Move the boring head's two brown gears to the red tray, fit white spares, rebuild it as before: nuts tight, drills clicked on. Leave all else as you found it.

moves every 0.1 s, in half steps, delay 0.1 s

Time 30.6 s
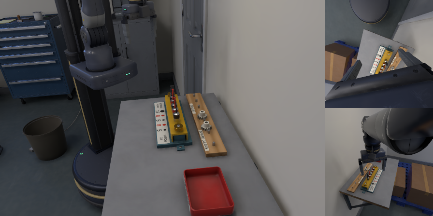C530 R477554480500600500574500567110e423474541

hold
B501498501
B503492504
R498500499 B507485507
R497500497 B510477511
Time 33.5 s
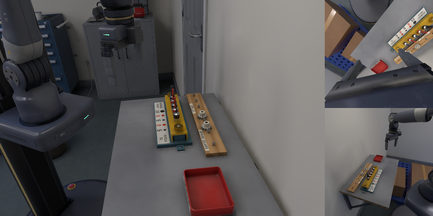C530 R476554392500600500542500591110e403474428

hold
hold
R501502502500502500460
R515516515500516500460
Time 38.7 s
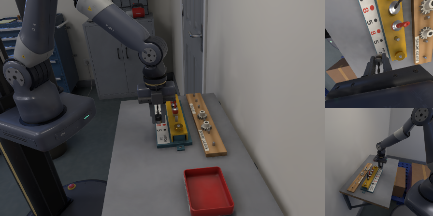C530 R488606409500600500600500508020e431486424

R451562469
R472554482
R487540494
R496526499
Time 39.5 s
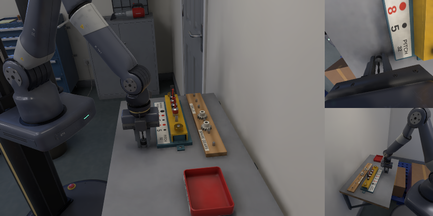C530 R479621404500600500600500508020e437491419

R498500499
hold
hold
hold
R498498499
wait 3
R500500500500500500517
hold
hold
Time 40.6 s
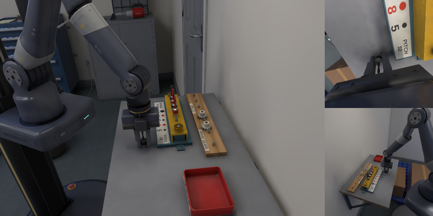C530 R479621404500600500600500508029e437491419

R498498499
R498492499
R498472499
R498448499
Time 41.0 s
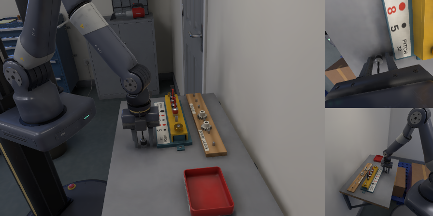C530 R479619404500600500600500508037e435490419

R500420500
R501404502
R507398506
R515408515
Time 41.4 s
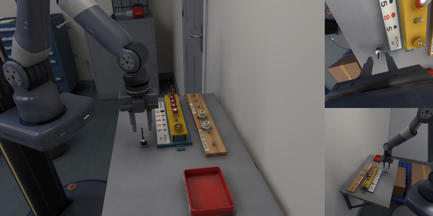C530 R479599404500600500600500508037e423482424

R538432536
R559452556
R570466568
R571474570
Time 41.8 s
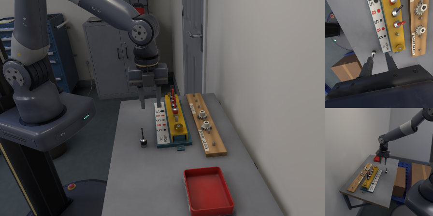C530 R491587415500600500600500508037e423481429

R570482568
R564494560
R546524544
R524558524
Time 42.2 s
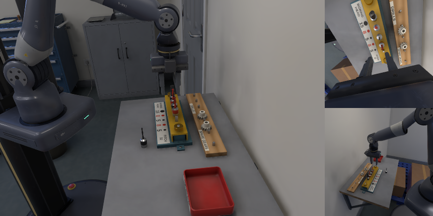C530 R504587428499600500600501508037e432486434

R510582509
R501590502
R496574499
R496552499
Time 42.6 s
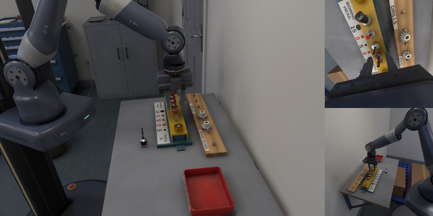C530 R506605430499600500600501508037e441492434

R496524499
hold
hold
hold
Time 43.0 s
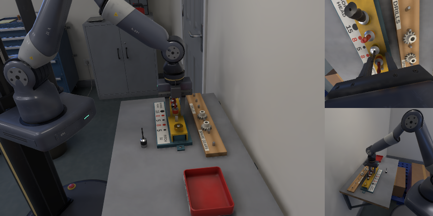C530 R506608430500600500600500508037e443494434

R498498499500500500463
hold
hold
hold
hold
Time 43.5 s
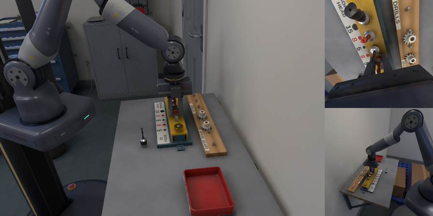C530 R506608430500600500600500508020e443494434

hold
R498496499
R498484499
R498468499
R497448497
R489452495
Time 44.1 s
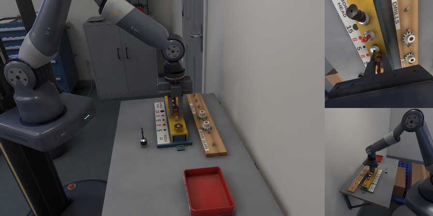C530 R506604430500600500600500508020e440491434

R473468484
R454486472
R436510461
R425532456
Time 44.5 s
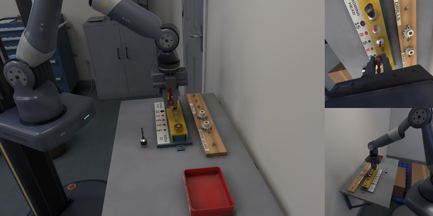C530 R499599425500600500600500508020e433487432

R422542453
R425546456
R436556463
R450562471
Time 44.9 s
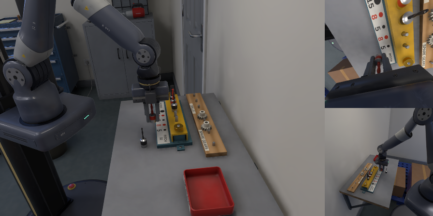C530 R483609416500600500600500508020e431486426

R473552484
R489538495
R496524499
R498514499
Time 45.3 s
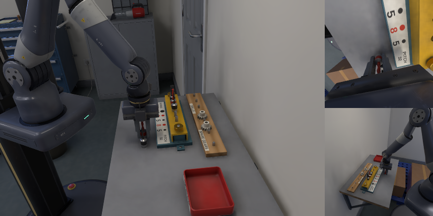C530 R478620413500600500600500508020e436489424

hold
R500500500
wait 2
R498500499501500498517
hold
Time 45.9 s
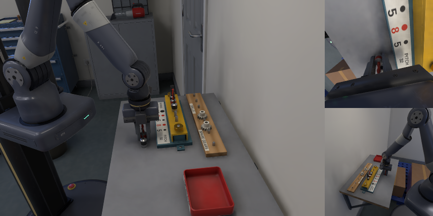C530 R478621413500600500600500508020e436490424

hold
R500500500
R500494500
R498472499
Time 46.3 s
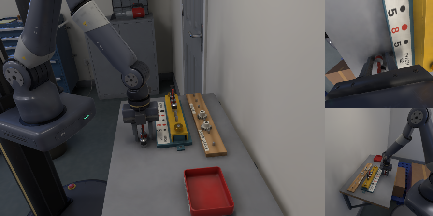C530 R478621413500600500600500508037e436490424

R498444499
R498420499
R499404502
R505400505
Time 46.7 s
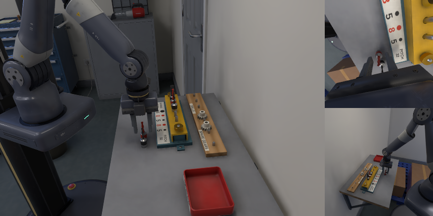C530 R478607413501600500600499508037e424482427

R516408515
R538430534
R559450554
R569468563
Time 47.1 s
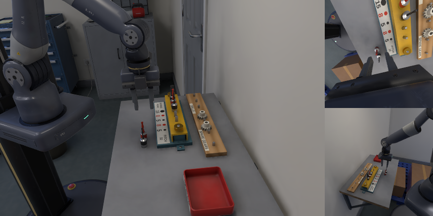C530 R484590418501600500600499508037e419479431

R573476567
R573482567
R567494563500500500500
R546526542
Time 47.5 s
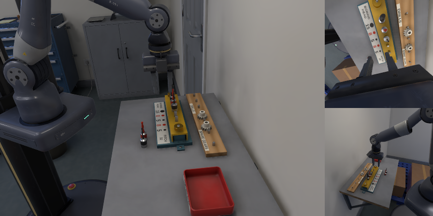C530 R500585433500600500600500508037e429484436

R524560524
R508584509
R499588502
R497574497
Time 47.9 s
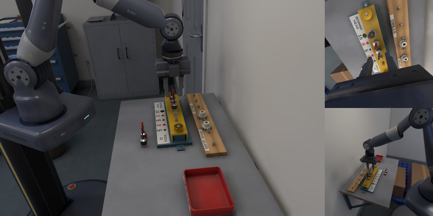C530 R505599438500600500600500508037e439490438

R497550497
R498524499
R498506499
hold
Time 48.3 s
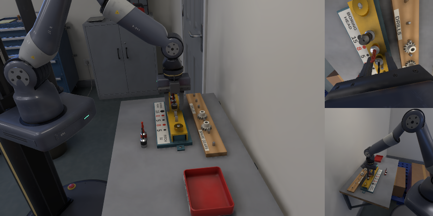C530 R505608438500600500600500508037e442493438

hold
R498498499500500500463
hold
hold
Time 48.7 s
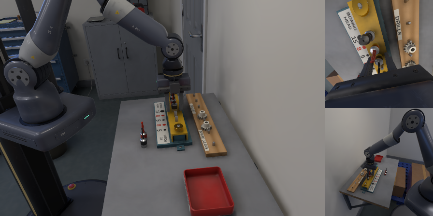C530 R505608438500600500600500508026e442493438

hold
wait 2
R498494499
R498482499
R499468498
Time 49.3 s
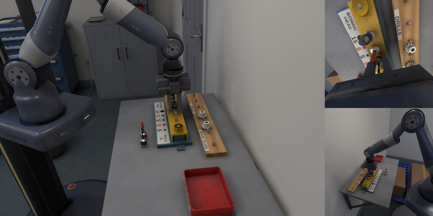C530 R505608438500600500600500508020e442493438

R495452496
R489460495
R471478485
R452498472
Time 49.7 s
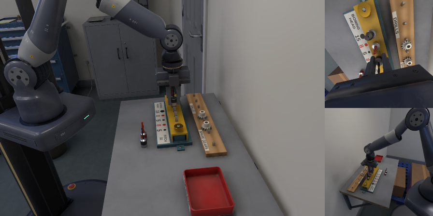C530 R504600437500600500600500508020e437489437

R432518462
R420530454
R416536453
R420540454
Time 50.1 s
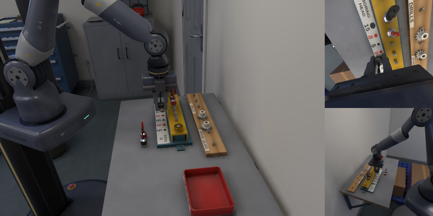C530 R489605428500600500600500508020e431485433

R437548465
R459552478
R479548488
R493536496
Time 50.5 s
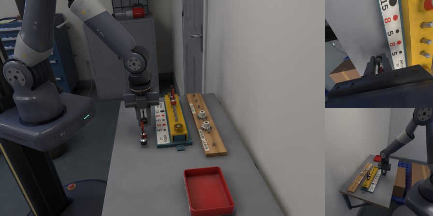C530 R477616422500600500600500508020e433487429

R498524499
R500516500
R500506500
hold
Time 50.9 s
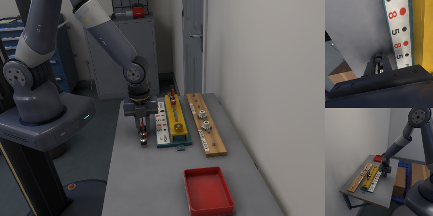C530 R477621422500600500600500508020e436489429

R498500499
hold
R498500499500500500517
hold
hold
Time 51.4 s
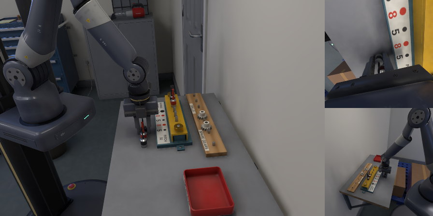C530 R477621422500600500600500508034e436489429

hold
R498494499
R498472499
R498446499
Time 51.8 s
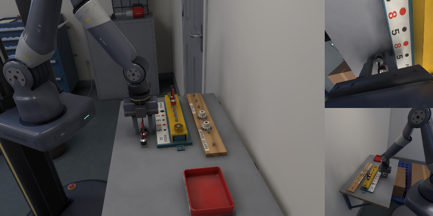C530 R477619422500600500600500508037e435488429

R500418500
R500402500
R505400505
R515406515
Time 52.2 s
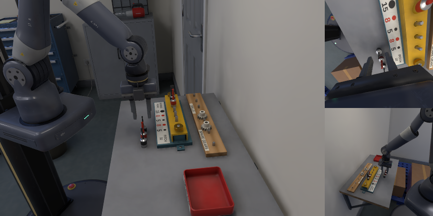C530 R478599422500600500600500508037e420480432

R538428534
R558450550
R570468562
R573476565
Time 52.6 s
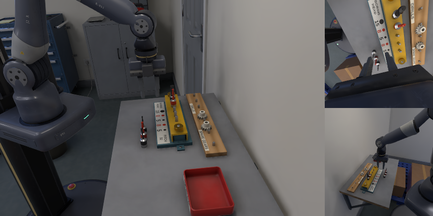C530 R489587432500600500600500508037e421480436

R574484563
R565496556
R547528540
R525560522
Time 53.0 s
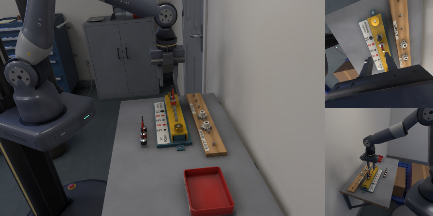C530 R503587444499600500600501508037e431485440

R510582509
R499588502
R496572499
R497550497
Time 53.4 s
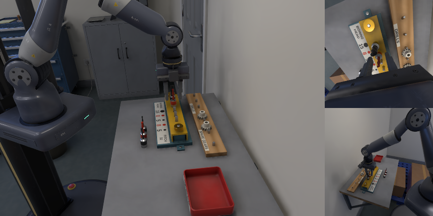C530 R504605446499600500600501508037e441492441

R499524498
hold
hold
R496498499501500498463
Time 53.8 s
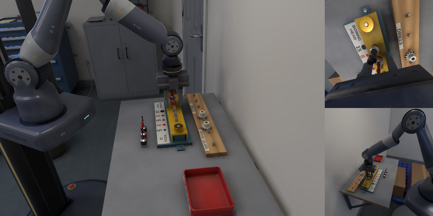C530 R505608446500600500600500508037e442493441

hold
hold
hold
hold
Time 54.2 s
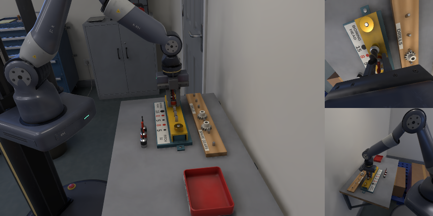C530 R505608446500600500600500508020e442493441

R498490499
R498476499
R496460499
R495452496
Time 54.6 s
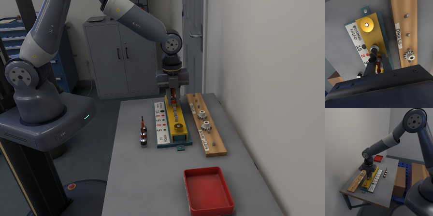C530 R504604446500600500600500508020e440491441

R482466489
R462486479
R440508468
R424526462
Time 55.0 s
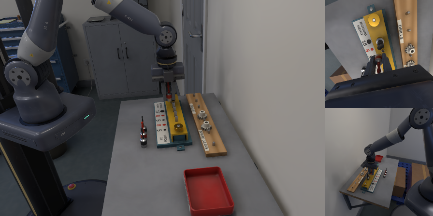C530 R497601442501600500600499508020e434487439

R417534457
R417536455
R428542461
R448552473
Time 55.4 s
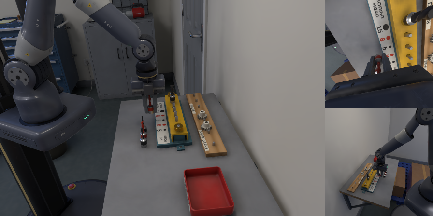C530 R480610433501600500600499508020e429484435

R469552485499498502500
R485542494
R496530499500500500500
R498520499
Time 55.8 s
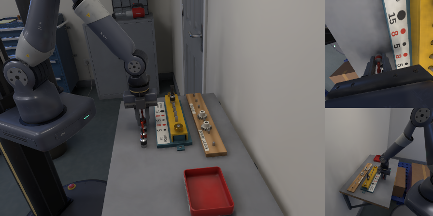C530 R476619431500600500600500509020e435488434

R498510499
hold
hold
R500500500500500500517
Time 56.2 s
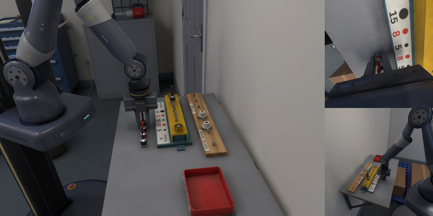C530 R476621431500600500600500508020e436488434

hold
R498500499
hold
R498494499
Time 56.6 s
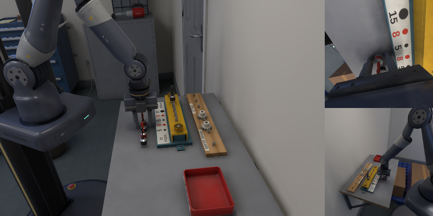C530 R476621431500600500600500508037e436488434

R498472499
R498444499
R498420499
R500404500
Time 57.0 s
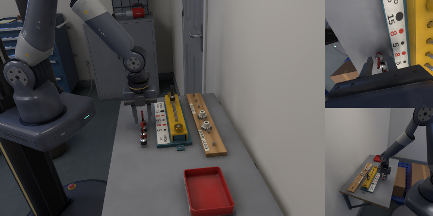C530 R476610431500600500600500508037e427483434

R505400504
R515408513
R539428532
R561450549
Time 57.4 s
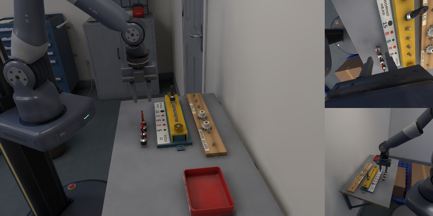C530 R480591434500600500600500508037e416478436

R572466560
R574476563
R574482563
R567496557
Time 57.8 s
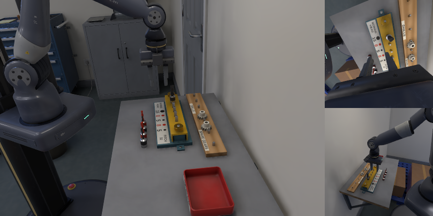C530 R497585448500600500600500508037e425482441

R545528538
R524560519
R509582507
R502588501
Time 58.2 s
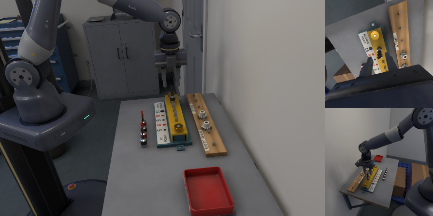C530 R504596454500600500600500509037e436489444

R498574499
R496552499
R497522497
R497506497
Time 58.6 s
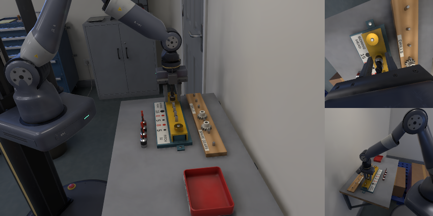C530 R504608454500600500600500509037e442493445

hold
hold
R498498499500500500463
hold
hold
